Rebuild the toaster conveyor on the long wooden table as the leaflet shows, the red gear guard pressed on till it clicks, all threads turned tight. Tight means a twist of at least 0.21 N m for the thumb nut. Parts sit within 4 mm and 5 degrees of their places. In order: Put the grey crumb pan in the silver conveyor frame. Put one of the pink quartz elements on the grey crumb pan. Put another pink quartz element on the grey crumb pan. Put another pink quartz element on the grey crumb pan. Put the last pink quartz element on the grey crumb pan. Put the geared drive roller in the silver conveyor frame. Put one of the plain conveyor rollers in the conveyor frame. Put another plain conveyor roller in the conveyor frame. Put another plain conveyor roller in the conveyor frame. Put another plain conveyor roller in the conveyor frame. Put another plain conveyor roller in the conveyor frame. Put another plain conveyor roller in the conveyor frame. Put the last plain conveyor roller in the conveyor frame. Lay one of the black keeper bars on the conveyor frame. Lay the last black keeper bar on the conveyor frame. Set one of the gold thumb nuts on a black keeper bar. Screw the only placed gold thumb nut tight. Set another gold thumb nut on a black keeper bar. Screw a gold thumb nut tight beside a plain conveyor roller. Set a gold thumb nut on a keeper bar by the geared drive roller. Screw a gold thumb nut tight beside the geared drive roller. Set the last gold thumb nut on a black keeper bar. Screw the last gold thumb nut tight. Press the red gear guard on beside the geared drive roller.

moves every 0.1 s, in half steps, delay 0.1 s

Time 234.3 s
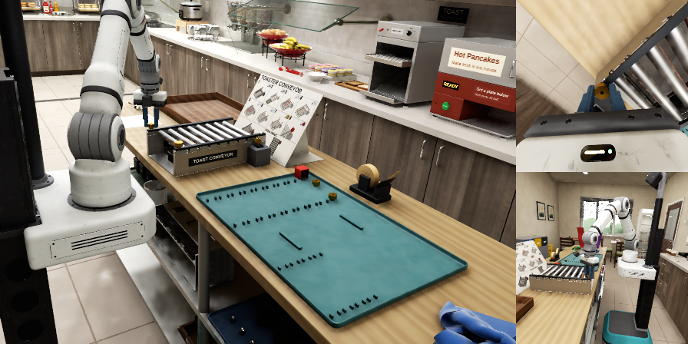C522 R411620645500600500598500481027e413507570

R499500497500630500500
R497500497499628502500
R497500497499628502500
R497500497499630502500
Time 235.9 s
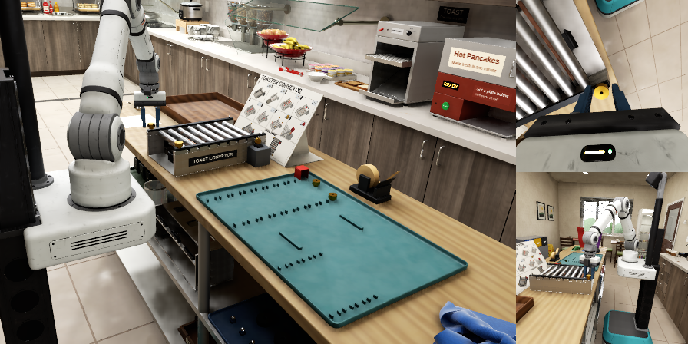C522 R411621645500600500403500475037e412507570

R500500500500426500500
R500500500500388500500
R500500500500372500500
R500500500500372500500
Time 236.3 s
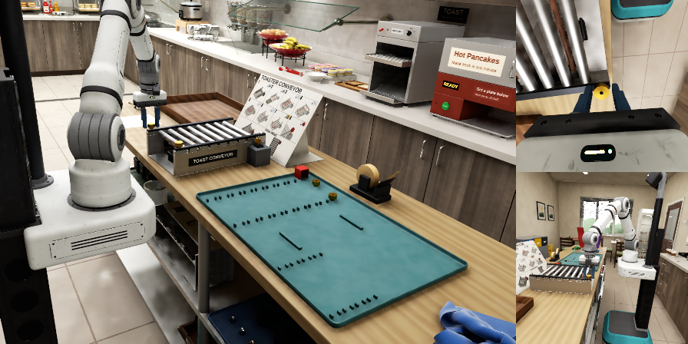C522 R411621645500600500430500429037e412507570

R500500500500372500500
R500498500500372500500
R500498500500370500500
R500500500500370500500
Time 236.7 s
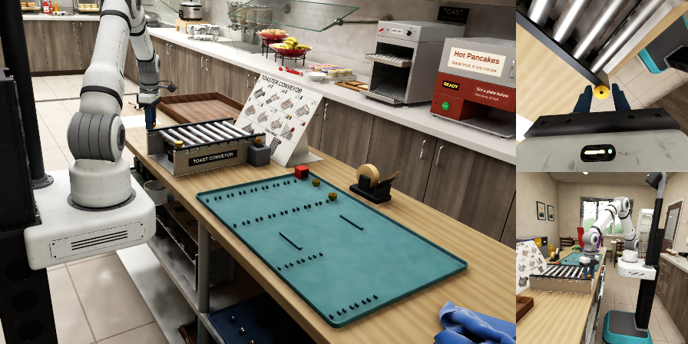C522 R411620645500600500511500401037e413507570

R500500500500370500500
R500500500500372500500
R501500498498372499500
R501500498498372499500
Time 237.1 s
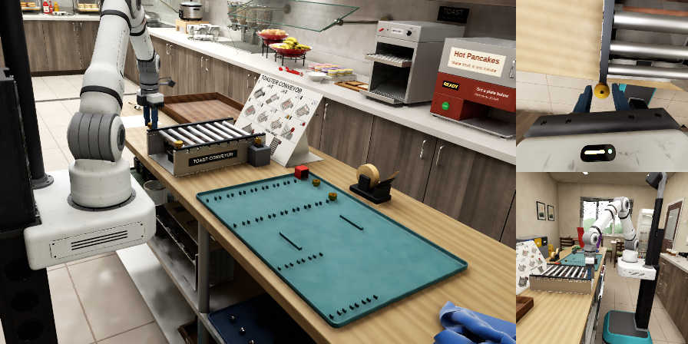C522 R411621645500600500584501446037e413507570

R500500500500370500500
R500500500500370500500
R500498500500372500500
R500500500500372500500
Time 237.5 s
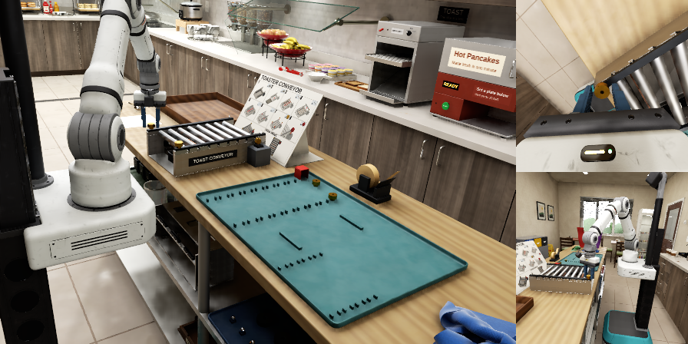C522 R411621645500600500594500533037e413507570

R500500500500372500500
R500500500500372500500
R500498500500370500500
R500500500500370500500
